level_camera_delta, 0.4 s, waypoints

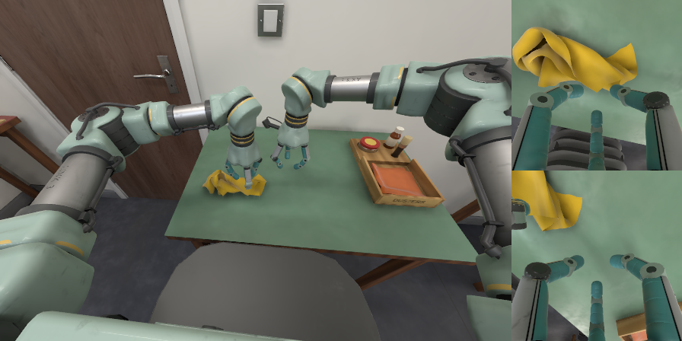R 107 422 428, 0 100 0, 89 0 45, 42, tips 0 -29 146, 25 15 147, -25 15 147. L -33 440 374, 0 100 0, 72 0 69, 42, tips 0 30 146, 25 -15 147, -25 -14 147. Base. Head 5 47. Camera 520, 0 74 68, 100 0 0

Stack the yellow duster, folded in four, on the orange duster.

R500500500500500500499t500499500i500500500m500500500 L504556493500498501499t500500500i500500500m500499500 B500500500
